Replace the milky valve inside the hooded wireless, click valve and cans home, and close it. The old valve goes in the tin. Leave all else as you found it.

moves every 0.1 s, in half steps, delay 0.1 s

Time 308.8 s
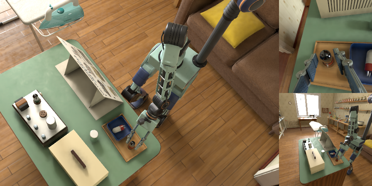C562 R552858357462575446418500557044e578727436

hold
R500500500
R500500500500500500471
hold
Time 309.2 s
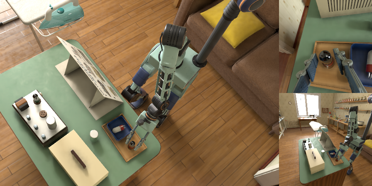C562 R552859357462575445418500557044e577728434

hold
hold
hold
hold
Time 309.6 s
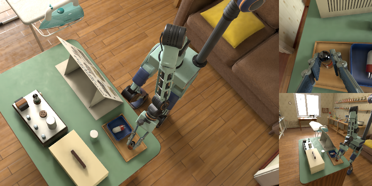C562 R552859357462575445418500557027e577728434

hold
hold
R500488500
R499474502
R490458504
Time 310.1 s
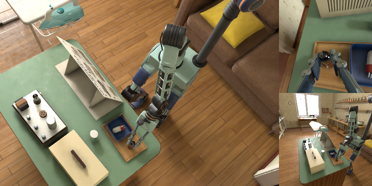C562 R552858357462575445418500557026e577727435

R475444509500498500500
R453434515
R434426523
R427428524500498500500
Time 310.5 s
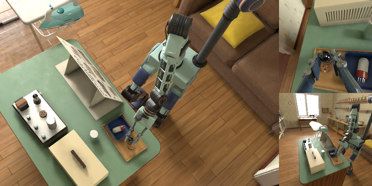C562 R546846359463575445417500556026e582720445

R420428525500498500500
R418432525500498500500
R416436526
R415442527500498500500
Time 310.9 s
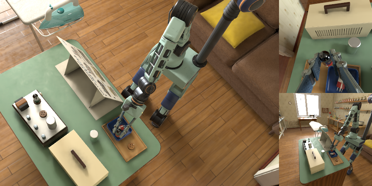C562 R529830364464575444416500555026e585715457

R410444528
R410450528499498502500e478500521
R407454526e469504517
R402460528
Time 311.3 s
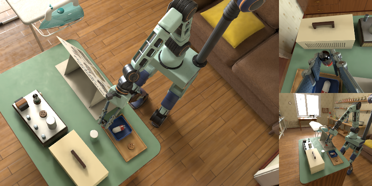C562 R509818371465575444415500553026e583714463

R400464528500498500500
R400474528
R397482529497498501500
R397492529
